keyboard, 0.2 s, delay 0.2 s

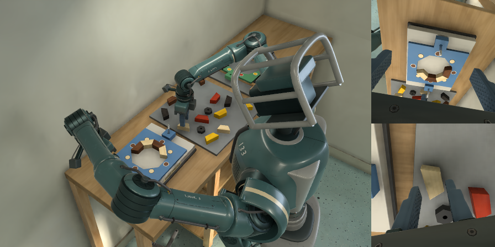R -3 1077 1121, 0 100 -1, 31 1 95, 35. L -238 883 747, 17 96 23, -80 0 60, 110. Base. Camera 1139, 0 70 71, 100 0 0

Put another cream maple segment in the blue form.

R> f5
